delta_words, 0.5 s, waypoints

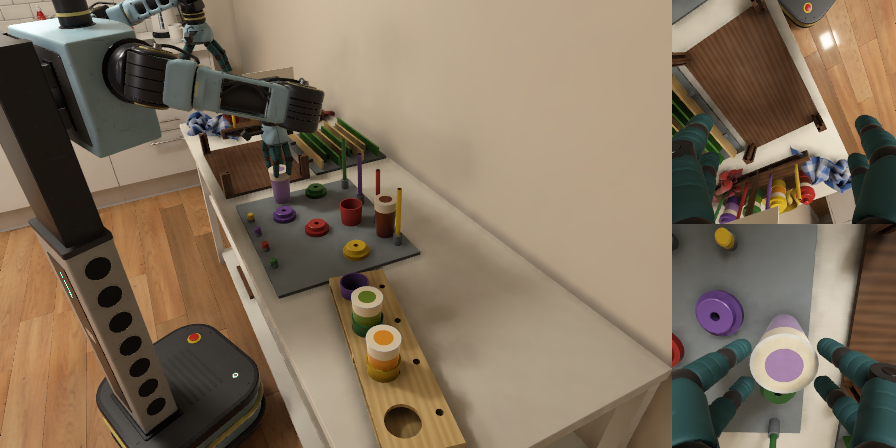R -192 584 1190, 0 100 0, -42 0 91, 53, tips 18 -34 131, 19 35 131, -19 35 131, -19 -35 131. L -410 360 1416, 0 100 5, -100 0 8, 112, tips 19 66 131, 19 -66 131, -19 -66 131, -19 66 131. Base. Camera 707, -3 55 83, 100 5 0

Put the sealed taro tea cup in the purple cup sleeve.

R left 1 down 16 near 1 tipaway 0 close 25t500511499i500486498m500486498r500514498 L right 1 near 1 B500500500
